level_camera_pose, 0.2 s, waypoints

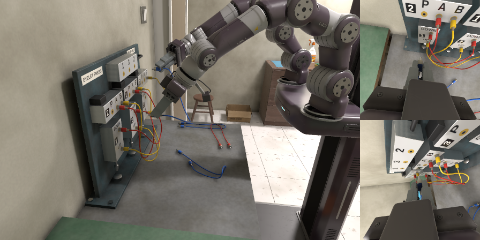R -78 211 948, -69 43 -59, 9 85 51, 12. L -70 294 693, -61 79 3, 15 7 99, 13. Base. Camera 592, 0 42 91, 100 0 0
R481553487431543441509585551012 L482574423439579503515507599013 B500500500

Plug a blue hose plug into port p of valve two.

R468551487428539443508586550000 L461572424437577508514501599000
